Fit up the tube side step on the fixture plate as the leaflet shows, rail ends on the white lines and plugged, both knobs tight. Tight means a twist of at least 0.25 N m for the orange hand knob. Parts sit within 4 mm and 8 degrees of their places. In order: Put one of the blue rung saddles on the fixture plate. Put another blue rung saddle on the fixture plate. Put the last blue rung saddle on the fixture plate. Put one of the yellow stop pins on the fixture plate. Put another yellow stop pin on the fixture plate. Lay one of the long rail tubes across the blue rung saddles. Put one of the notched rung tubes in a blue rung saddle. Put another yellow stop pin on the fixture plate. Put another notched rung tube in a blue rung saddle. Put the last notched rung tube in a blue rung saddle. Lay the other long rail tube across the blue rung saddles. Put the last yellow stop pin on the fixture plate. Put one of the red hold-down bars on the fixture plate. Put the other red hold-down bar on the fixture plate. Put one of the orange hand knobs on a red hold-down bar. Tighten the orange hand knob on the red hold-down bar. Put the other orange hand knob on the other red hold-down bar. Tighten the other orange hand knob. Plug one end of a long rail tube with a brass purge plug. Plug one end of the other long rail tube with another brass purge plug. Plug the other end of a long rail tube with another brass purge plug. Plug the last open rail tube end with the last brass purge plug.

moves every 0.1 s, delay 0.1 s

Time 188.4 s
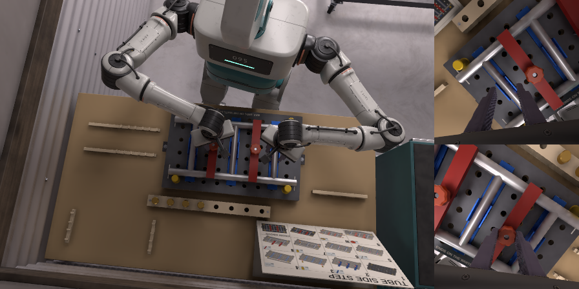C576 R494800323500600500401500490035e428720359 L546793314500600500420500559041e619744318

R500500500500556500500
R500500500500556500500
R500500500500557500500
R500500500500557500500
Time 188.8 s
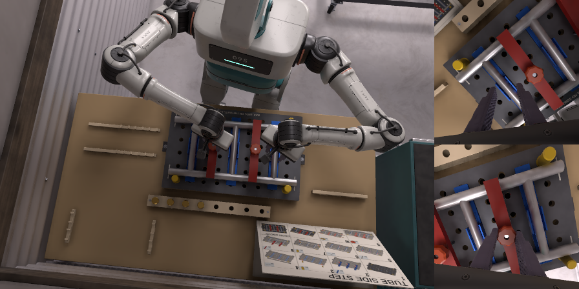C576 R494800323500600500426500568035e430714360 L546793314500600500420500559041e619744318

R500500500500556500500e509484505
R500500500500544500500
R500500500500521500500
R500500500500505500500
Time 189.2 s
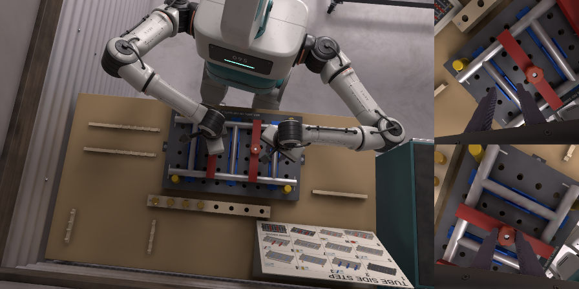C576 R494800323500600500488500599035e433709362 L547793314500600500420500559041e619744318

hold
hold
R500500500500500500512
hold
hold
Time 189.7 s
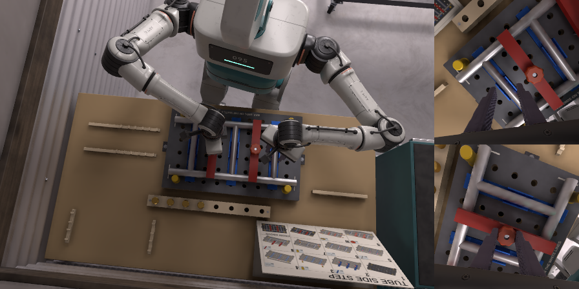C576 R494800323500600500489500599036e433709362 L546793314500600500420500559041e619744318

hold
R500500500500488500500
R500500500500465500500
R500500500500449500500
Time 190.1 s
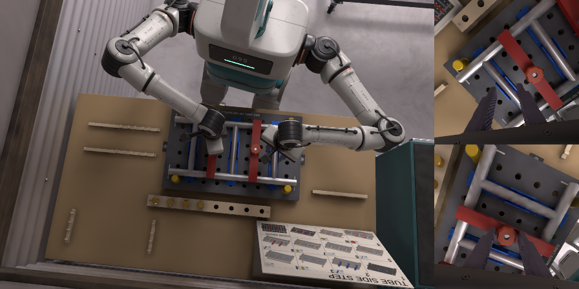C576 R494800324500600500466500594047e432711361 L546793314500600500420500559041e619744318

R500500500500444500500
R500500500500444500500
R500501500500444500500
R500501500500444500500
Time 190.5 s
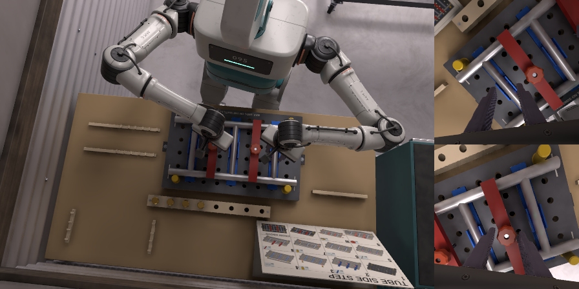C576 R494800324500600500412500547047e430716360 L546793314500600500420500559041e619744318

R499500500500443500500e496510498
R500500500500443500500
R500500500500444500500
R500500500500444500500
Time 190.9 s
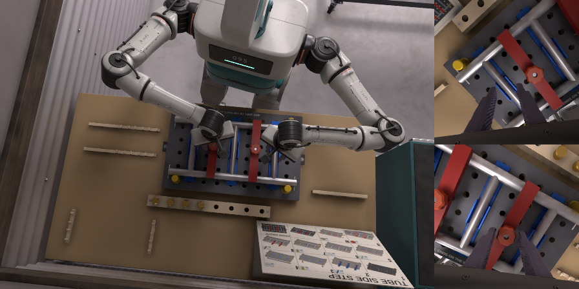C576 R494800324500600500411500455047e427723358 L546793314500600500420500559041e619744318

R500500499500444500500
R500500500500444500500e498508498
R500500500500443500500
R500500501500443500500
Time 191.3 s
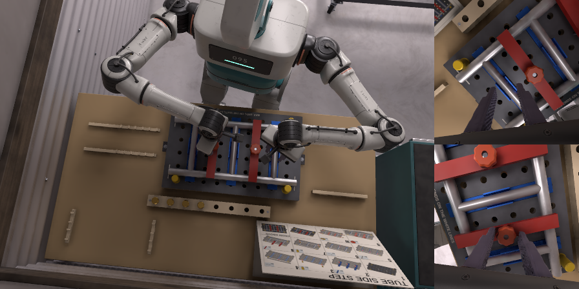C576 R494800323500600500474500403047e426727357 L546793314500600500420500559041e619744318

R500500500500444500500
R500500500500444500500
R500500500500444500500e501506498
R500501500500444501500
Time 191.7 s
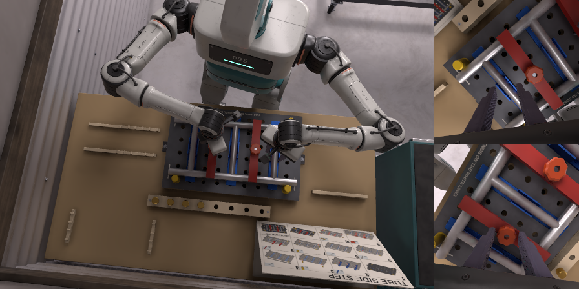C576 R494800324500600500555500417047e426731356 L546793314500600500420500559041e619744318

R500500500500443500500
R500500500501443500500
R499500500500444500500
R500500500500444500500e500504499
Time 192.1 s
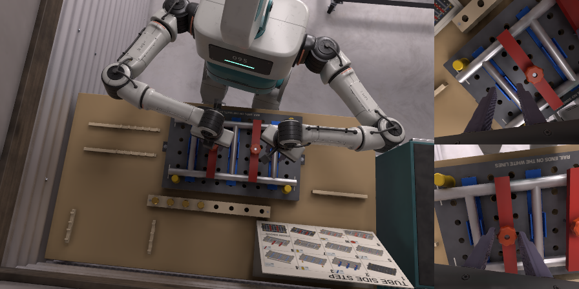C576 R494800323500600500599500486047e425735355 L546793314500600500420500559041e619744318

R500500500500444500500
R500500500500444501500
R500500500500443501500
R501500500500456500460
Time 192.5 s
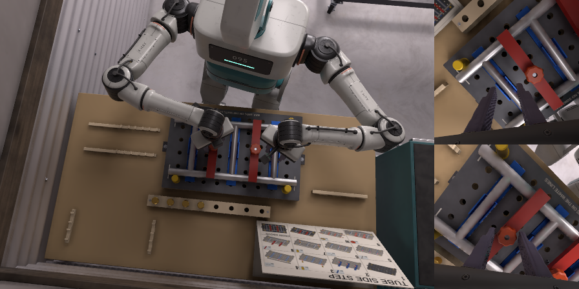C576 R494800323500600500583500556047e425736355 L546793314500600500420500559041e619744318

R500500500500479500460
R500500500500494500460
R500500500500499500463
hold
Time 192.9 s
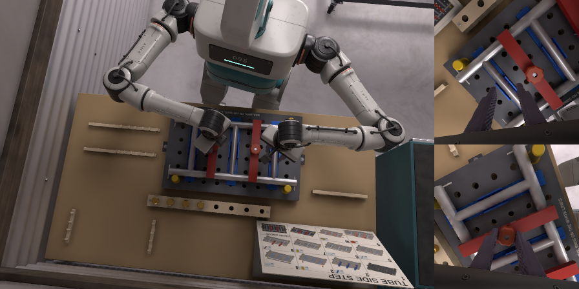C576 R494800324500600500562500578035e425738355 L546793314500600500420500559041e619744318

R500500500500501500500
R500500500500513500500
R500500500500535500500
R500500500500551500500e499492502
R500500500500556500500
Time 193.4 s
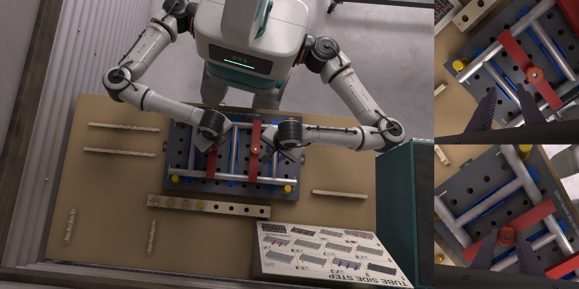C576 R494800324500600500585500553035e425736355 L546793314500600500420500559041e619744318

R500500499500557500500
R500500499500557500500
R499500499500556500500
R499500500500556500500e501490502
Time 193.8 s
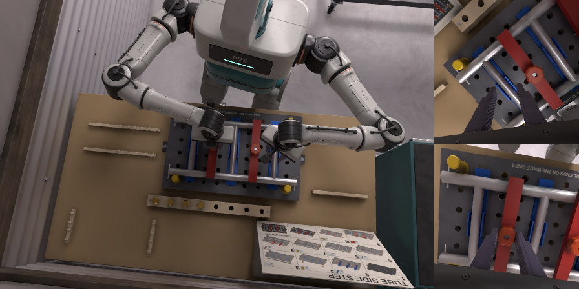C576 R494800324500600500598500482035e426734355 L546793314500600500420500559041e619744318

R499500500500557500500
R499500500500557500500
R499500500500557501500
R499500500500556501500
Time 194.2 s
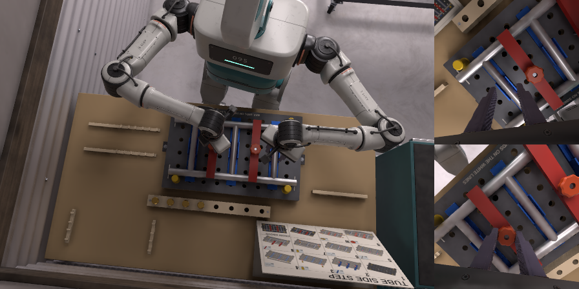C576 R494800324500600500542500409035e426730356 L546793314500600500420500559041e619744318

R499500500500556501500
R499500500500557501500e503488502
R499500500500557501500
R499500500500556501500
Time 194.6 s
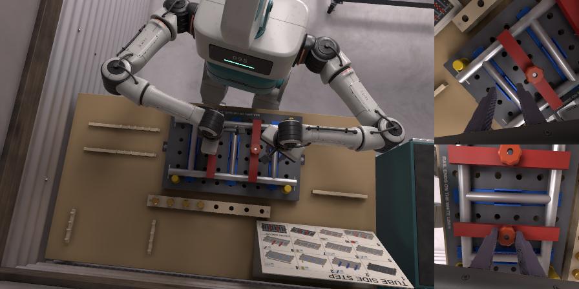C576 R494800323500600500470500405035e426727357 L546793314500600500420500559041e619744318

R499500500500556500500
R499500500500557500500
R499500500500557501500e505486503
R499500500500556500500
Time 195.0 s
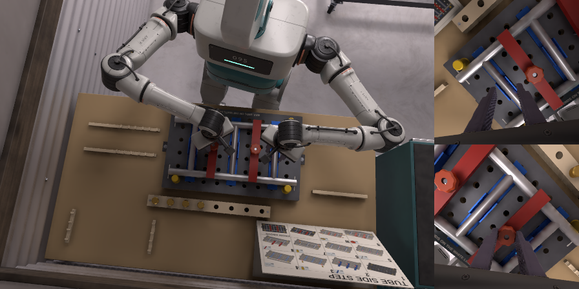C576 R494800323500600500405500469035e428722358 L546793314500600500420500559041e619744318

R500500500500556500500
R500500500500557500500
R500500500500557500500
R500500500500556500500e507485504
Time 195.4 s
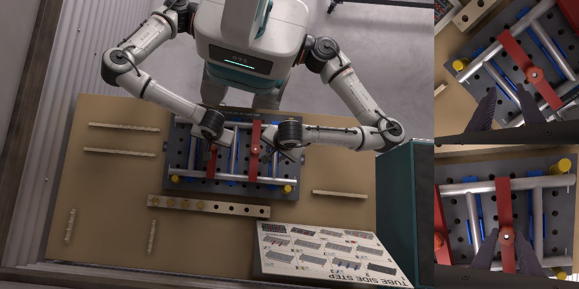C576 R494800323500600500409500542035e429718359 L546793314500600500420500559041e619744318

R500500500500556500500
R500500500500556500500
R500500500500544500500
R500500500500522500500
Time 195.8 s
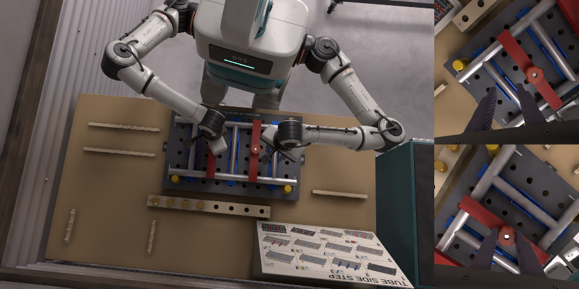C576 R494800323500600500478500598035e432711361 L546793314500600500420500559041e619744318

hold
hold
R500500500500500500512
hold
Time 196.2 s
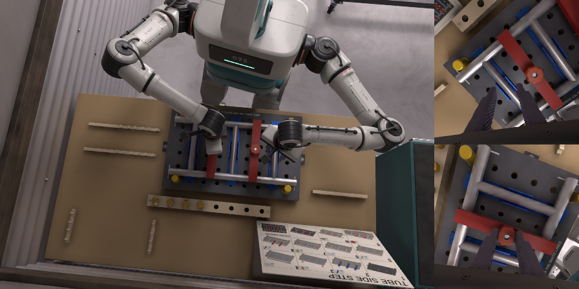C576 R494800323500600500490500599035e432710361 L546793314500600500420500559041e619744318

hold
hold
R500500500500496500500
R500500500500476500500
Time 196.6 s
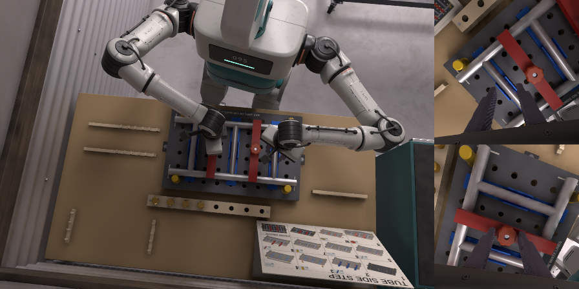C576 R494800323500600500487500599047e432711361 L546793314500600500420500559041e619744318

R500500500500455500500
R500500500500446500500
R500500500500444500500
R500500500500443500500e496511496
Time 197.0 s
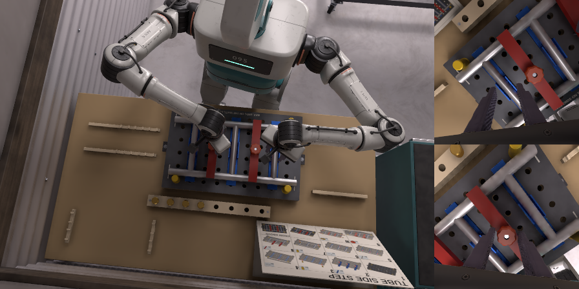C576 R494800323500600500424500564047e429716360 L546793314500600500420500559041e619744318

R500501500500443500500
R500500500500444500500
R500500500500444500500
R499500500500444500500
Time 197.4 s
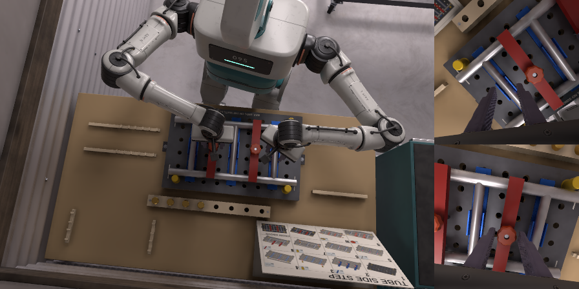C576 R494800323500600500401500485047e428722358 L546793314500600500420500559041e619744318

R500500500500444500500
R500500500500444500500e499508498
R500501500500443500500
R500500500500443500500
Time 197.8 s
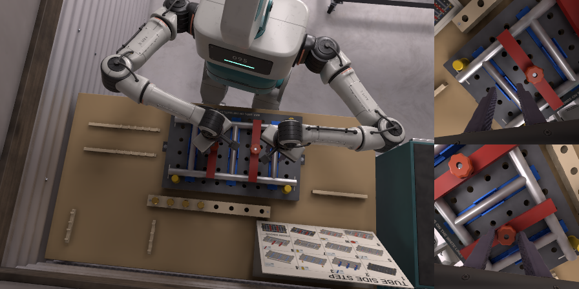C576 R494800323500600500437500423047e427725357 L546794314500600500420500559041e619744318

R500500500500444500500
R500500500500444500500
R500501500500444500500
R500500500500444500500e501505498
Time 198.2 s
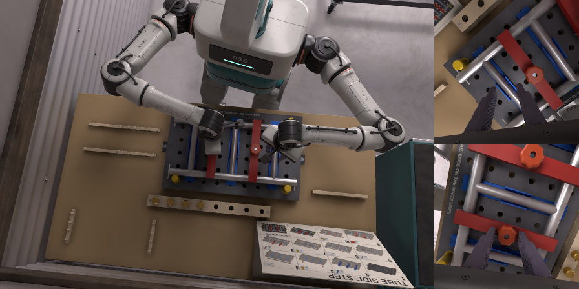C576 R494800323500600500526500404047e425731356 L546793314500600500420500559041e619744318

R500500500500443501500
R500500500500443501500
R500500500501444500500
R500500500501444500500
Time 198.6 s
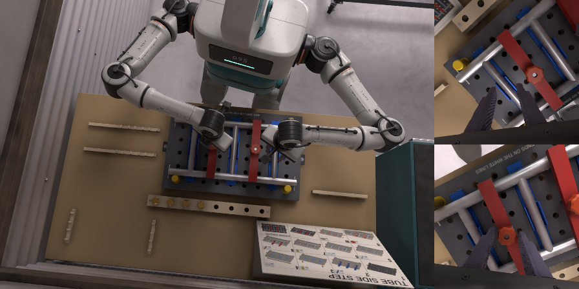C576 R494800323500600500590500456047e426734355 L546793314500600500420500559041e619744318

R500500500500444500500
R500500500500443500500e500505499
R500500500500443500500
R500500500500444500500
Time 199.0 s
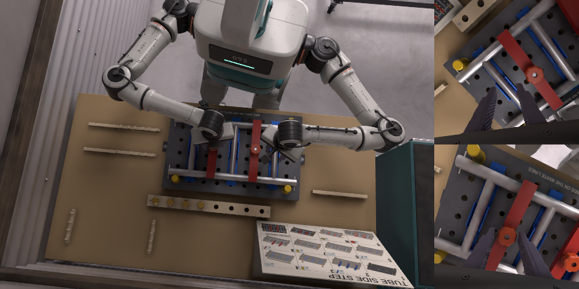C576 R494800323500600500592500538047e425736355 L546793314500600500420500559041e619744318

R500500500500448500460
R500500500500467500460
R500501500500488500460
hold
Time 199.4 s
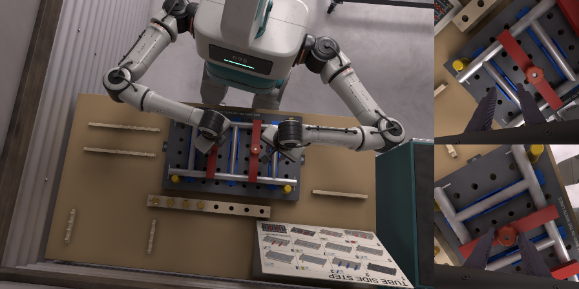C576 R494800323500600500563500578044e425738355 L546793314500600500420500559041e619744318

R500500500500500500460
R500500500500500500490
R500500500500504500490
R500500500500524500490e500494501
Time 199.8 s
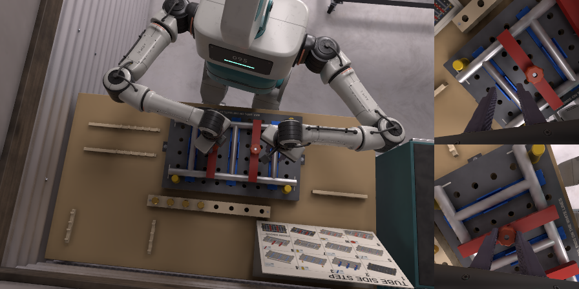C576 R494800324500600500564500577035e425739355 L546793314500600500420500559041e619744318

R500500500500546500500
R500500500500556501500
R500500499500557501500
R500500499500557501500
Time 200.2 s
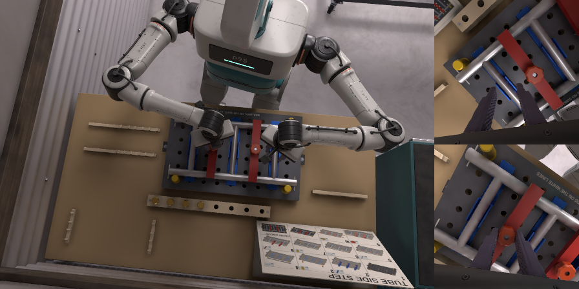C576 R494800324500600500599500512035e425736355 L546793314500600500420500559041e619744318

R499500499500558501500
R499500499500558501500e501489502
R499500500500558501500
R499500500500558501500
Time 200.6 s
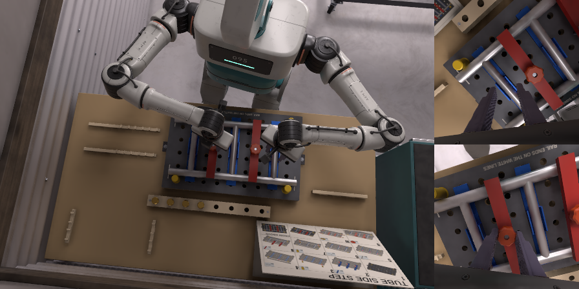C576 R494800324500600500574500432035e425732356 L547793314500600500420500559041e619744318

R499500500500557501500
R499500500500557501500
R499500500500558501500
R499500500500558500500e503488502
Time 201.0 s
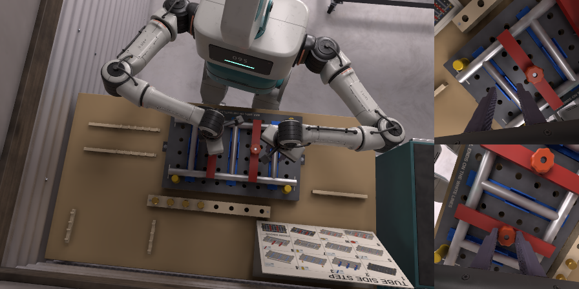C576 R494800323500600500497500400035e426729356 L546793314500600500420500559041e619744318

R499500500500558500500
R499500500500557500500
R499500500500557500500
R499500500500558500500
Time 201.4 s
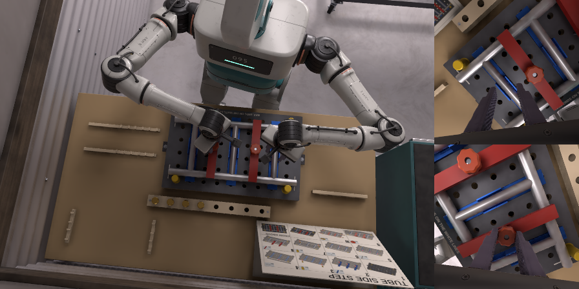C576 R494800323500600500422500437035e427725357 L546793314500600500420500559041e619744318

R499500500500558500500e504487503
R499500500500558500500
R500500500500558500500
R500500500500557500500
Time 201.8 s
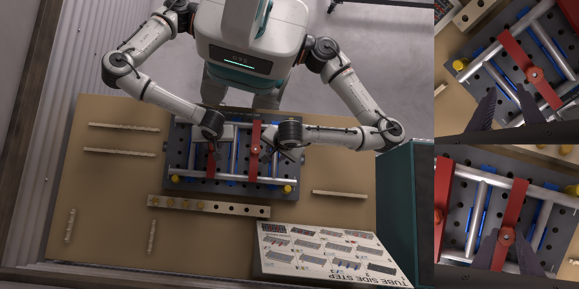C576 R494800323500600500400500508035e428721358 L547793314500600500420500559041e619744318

R500500500500557500500
R500500500500558500500e506485504
R500500500500558500500
R500500500500558500500
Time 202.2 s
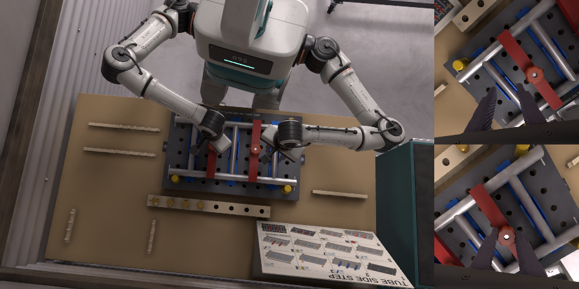C576 R494800323500600500450500586035e431714360 L546793314500600500420500559041e619744318

R500500500500554500500
R500500500500535500500
R500500500500515500500
hold
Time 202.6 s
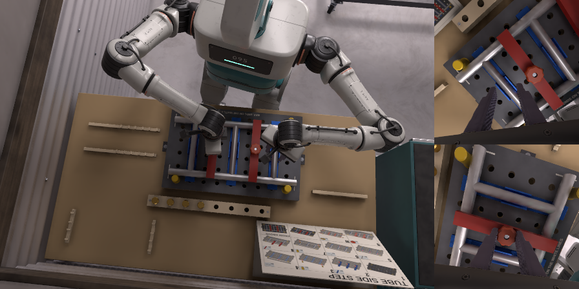C576 R494800324500600500497500600036e432711361 L546793314500600500420500559041e619744318

hold
R500500500500503500514
hold
hold
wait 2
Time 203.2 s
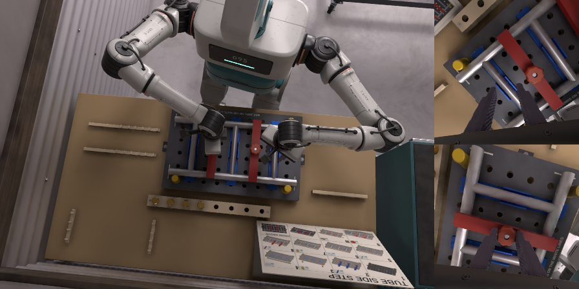C576 R494800324500600500499500600050e432711361 L546793314500600500420500559041e619744318

hold
R500498500 L499500500500499500513
R500490500 L492500503500496500500
R499482499500499500500 L485499506500494500500
